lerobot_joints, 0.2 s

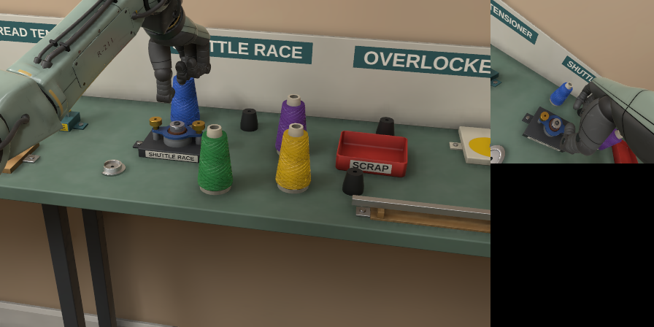R joints -1 6 107 10 -73 -14, 619 57 119, 7 2 -100, 96 25 7, 20, tips 22 29 129, 23 84 130, 8 52 89, -14 49 79. Torso joints 687. Camera -157 -558 546, 74 45 -50, 53 -85 1
{"j1.pos": -0.5, "j2.pos": 5.9, "j3.pos": 107.0, "j4.pos": 9.6, "j5.pos": -72.7, "j6.pos": -13.7, "grip.pos": 18, "thumb_x.pos": 22.1, "thumb_y.pos": 28.8, "thumb_z.pos": 128.6, "index_x.pos": 22.6, "index_y.pos": 84.4, "index_z.pos": 130.1, "middle_x.pos": 7.8, "middle_y.pos": 52.0, "middle_z.pos": 89.4, "ring_x.pos": -13.8, "ring_y.pos": 48.8, "ring_z.pos": 79.4, "t1.pos": 687.2}

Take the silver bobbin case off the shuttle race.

{"j1.pos": 1.2, "j2.pos": 9.3, "j3.pos": 102.8, "j4.pos": 12.1, "j5.pos": -76.2, "j6.pos": -19.1, "grip.pos": 18, "thumb_x.pos": 22.1, "thumb_y.pos": 28.0, "thumb_z.pos": 128.9, "index_x.pos": 22.5, "index_y.pos": 84.9, "index_z.pos": 130.3, "middle_x.pos": 7.8, "middle_y.pos": 52.0, "middle_z.pos": 89.3, "ring_x.pos": -13.8, "ring_y.pos": 48.9, "ring_z.pos": 79.4, "t1.pos": 687.3}
